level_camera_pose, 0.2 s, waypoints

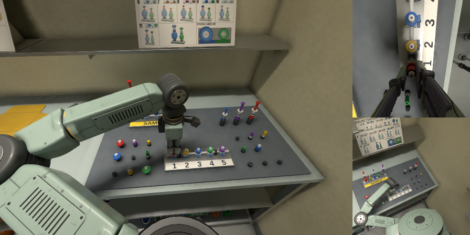R -10 448 328, 0 100 0, 7 0 -100, 16. Base. Camera 536, 0 67 74, 100 0 0
R498612332500600500507500400016 B500500500

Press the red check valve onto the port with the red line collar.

R498612332500600500507500400028
